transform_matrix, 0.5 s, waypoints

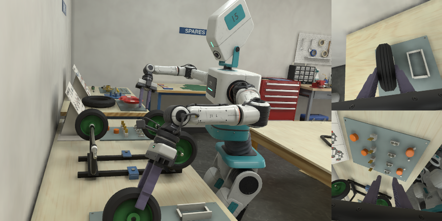R 483 -287 158, 8 56 -82, -94 -23 -25, 34. L 486 750 115, 36 35 -86, 19 -94 -30, 44. Base. Camera 494 1461 533, -8 -97 -22, -99 7 8
right matrix: 0.331 -0.940 0.079 0.483 -0.793 -0.232 0.563 -0.287 -0.511 -0.249 -0.823 0.158; gripper: 0.034
left matrix: 0.913 0.191 0.360 0.486 0.058 -0.935 0.349 0.750 0.404 -0.298 -0.865 0.115; gripper: 0.044
base: 0.000 0.000 0.000

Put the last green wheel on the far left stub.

left matrix: 0.915 0.190 0.357 0.487 0.055 -0.933 0.356 0.749 0.401 -0.306 -0.864 0.133; gripper: 0.034
base: 0.000 0.000 -0.001
